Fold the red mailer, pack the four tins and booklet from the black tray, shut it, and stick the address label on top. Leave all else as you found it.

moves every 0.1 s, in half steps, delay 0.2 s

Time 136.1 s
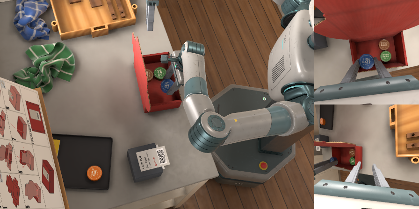C567 R537877493503588453494547588045e604825574 L556885430480598495479500598056e576795352

L502498498500498500500
hold
hold
hold
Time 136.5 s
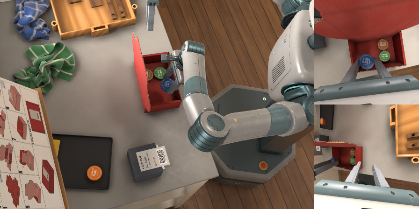C567 R537876493503588453494547588045e604825574 L556885430480598496479500598056e576795352

hold
hold
L502498498
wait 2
L500536500
L500574502
L500600502
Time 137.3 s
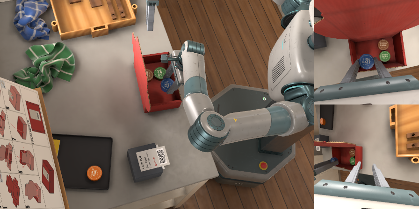C567 R537876493503588453494547588045e604825574 L556885430480598496478500598056e576796352

L500600502
L500580502e480550514
L502558502500502502500e486536511
L502532500e493518505
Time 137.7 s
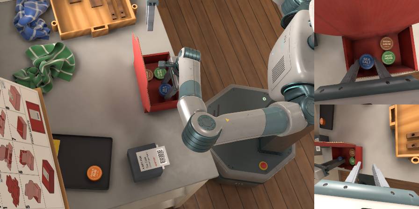C567 R537877493503588453494547588045e604825574 L556903430480598495478500598056e572806354

hold
hold
hold
hold
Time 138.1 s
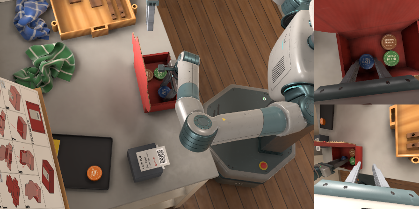C567 R537876493503588453494547588045e604825574 L556905431479598496479500598056e571808355

L502494498500500500514
L502470498500500500506
L501438496
L503404491
L504390479500500500508
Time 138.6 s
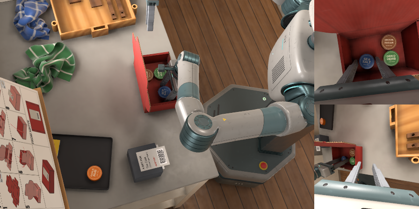C567 R537877493503588453494547588045e604825574 L556902430480598495479500598062e572805354

L505398446e542446438
L505420412e553462408
L506444373e566484377
L505462351e579504356
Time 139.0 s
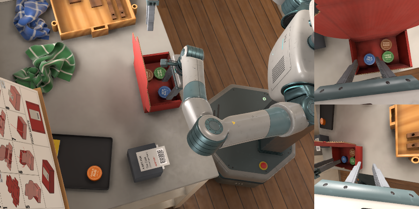C567 R537876493503588453494547588045e604825574 L556886424479598496479500598070e578797345

L499472340e588516353
L486476340
L465478346
L444482355
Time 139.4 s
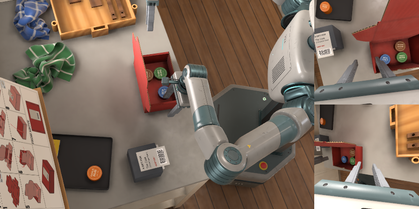C567 R537876493503588453494547588045e604825574 L556880399479598496479499598070e592798322

L420488364e555536430
L399492373e535530455
L383498384498500500500e514524477
L372504394e495522497
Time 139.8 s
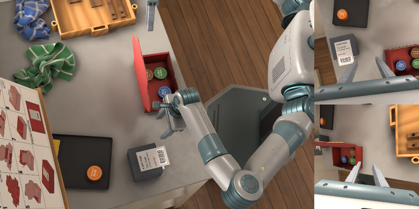C567 R537876493503588453494547588045e604825574 L544878377480598496479499598070e603804307

L365510402e478522512
L360514408498502502500e464518527
L359514411
L359516413
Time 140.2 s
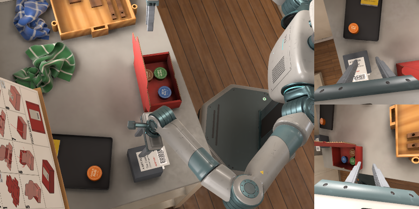C567 R537876493503588453494547588045e604825574 L523880360481598497480499598070e601807307

L363524422
L371538433498500502503
L382560451
L399572467
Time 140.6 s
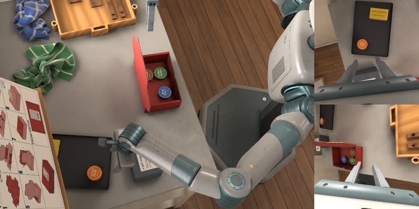C567 R537876493503588453494547588045e604825574 L501884347481598497480499598073e592811315

L432560483
hold
L486510502
L497500505
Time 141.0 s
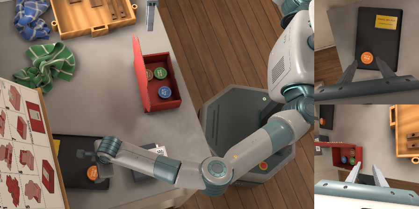C567 R537877493503588453494547588045e604825574 L488894342481598497480500598073e584818323

hold
hold
hold
hold
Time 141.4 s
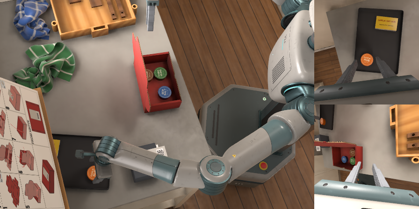C567 R537876493503588453494547588045e604825574 L487894342480598496480500598073e584819324

hold
hold
L503496506
hold
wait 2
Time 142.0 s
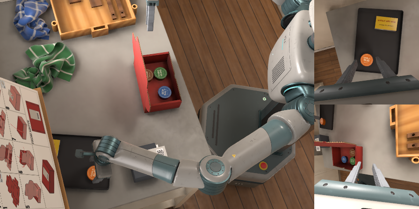C567 R537876493503588453494547588045e604825574 L487894343480598496480500598073e584819324

hold
L502520502
L502542502500500502497
L502560502e489526508
L502562500
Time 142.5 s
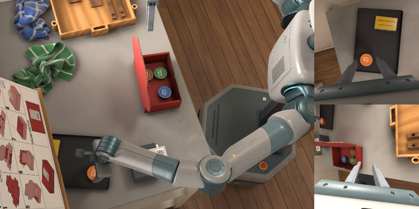C567 R537876493503588453494547588045e604825574 L487897343480598496480500598069e583820324

L502544502
hold
hold
L502498500500500500472
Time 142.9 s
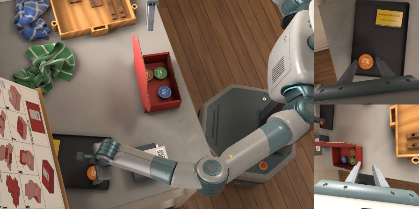C567 R537876493503588453494547588045e604825574 L487905343479598496480500598070e583823324

hold
hold
hold
hold
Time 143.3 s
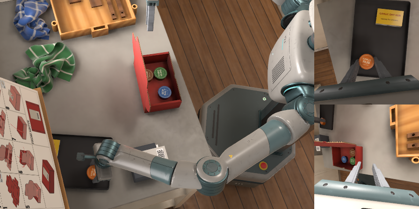C567 R537876493503588453494547588045e604825574 L487905343480598496480500598055e583823324

hold
L502472502
L506442501
L521404504
L544384511
L580388527
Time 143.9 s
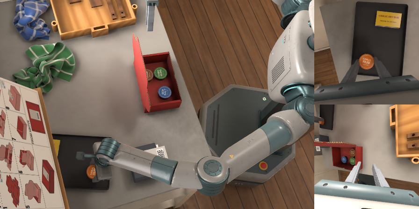C567 R537877493503588453494547588045e604825574 L488899343479598496480500598055e584820323

L613406543
L637436566e565456440
L650458580e562464447
L656472591500498498500
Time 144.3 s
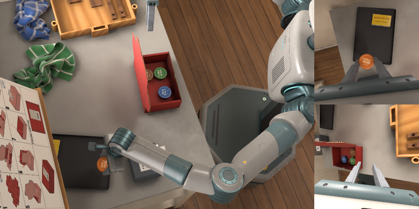C567 R537876493503588453494547588045e604825574 L503883349478598496480500598055e594811314

L658480594
L657484601
L652486604e515476495
L643492613
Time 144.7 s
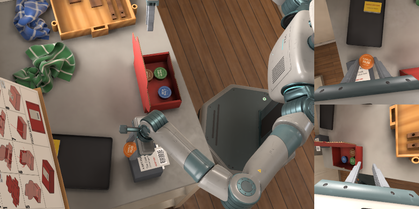C567 R537876493503588453494547588045e604825574 L527879363478597495480500598055e602807307

L633498623
L610506631
L582512636e435466580
L544516638e420468601
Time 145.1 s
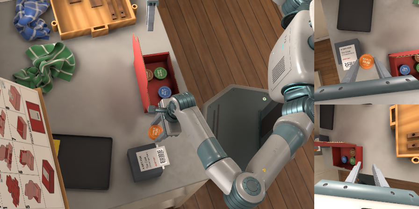C567 R537876493503588453494547588045e604825574 L550878384478597495479500598055e601802310

L508518641e413474619
L482520641502500498500e411486629
L463522640e415496632
L455520640e424500633
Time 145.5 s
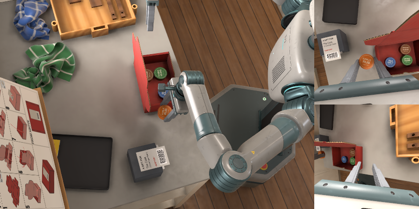C567 R537877493503588453494547588045e604825574 L552881404480598495479501598055e588797327

L456520631
L470512595
L485508553
hold
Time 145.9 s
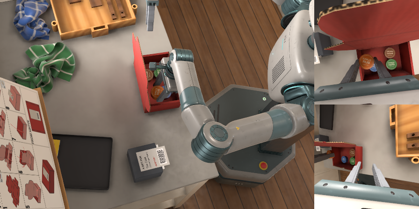C567 R537877493503588453494547588045e604825574 L545884425480598495479501598055e577797348

hold
hold
hold
hold
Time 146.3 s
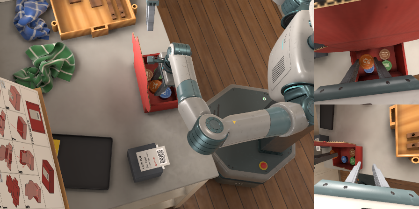C567 R537876493503588453494547588045e604825574 L544885427480598496479500598055e576797350

hold
L501498496
hold
L499498496
hold
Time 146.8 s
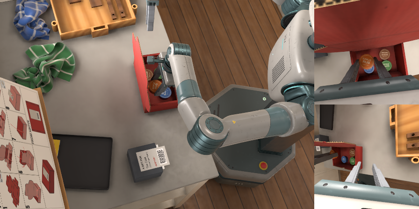C567 R537876493503588453494547588045e604825574 L544885427480598496479500598055e576797350

hold
hold
hold
L498536500
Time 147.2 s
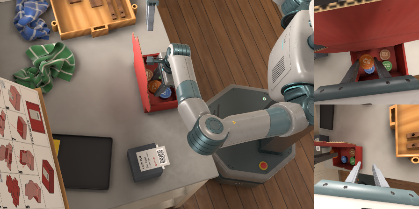C567 R537877493503588453494547588045e604825574 L544885427480598496479500598055e576798350

L492574501
L488600502
L488600502e476558516
L492580501
L498556500
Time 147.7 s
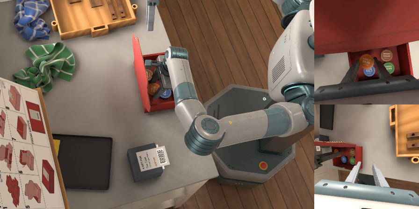C567 R537877493503588453494547588045e604825574 L542896427480598495479500598055e573805351

L500532500
hold
hold
hold
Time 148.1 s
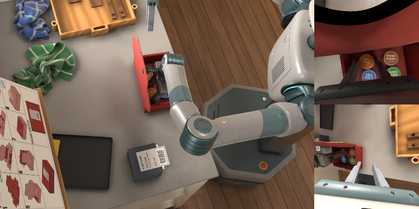C567 R537876493503588453494547588045e604825574 L541905427480598495479500598055e571809352

hold
L502494498500498500514
L504468497500498500507
L508434497500500500508
L515400491500500502500
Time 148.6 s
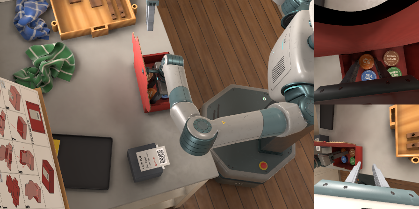C567 R537877493503588453494547588045e604825574 L541905427480598496479500598070e571809352

L521386478499500504500e531434470
L527398443498502511500e545438443
L530420403495502519500
L534446366494502525500
